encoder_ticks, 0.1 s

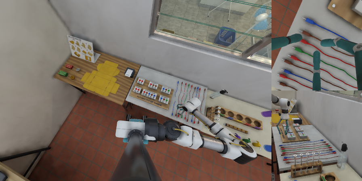R joints 79 105 -115 136 66 -65 53, 243 -479 145, -4 1 -100, 95 -31 -4, 35, tips 0 -40 200, 14 8 199, -14 8 199. Torso joints 522. Base. Camera 27 -8 1219, 36 3 -93, 8 -100 -1
2945,3247,738,3594,2801,1307,2654,35,0,-40,200,14,8,199,-14,8,199,522,0,0,2048

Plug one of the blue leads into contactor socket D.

2921,3222,700,3581,2753,1353,2676,35,0,-40,199,13,8,199,-13,8,199,522,0,0,2048
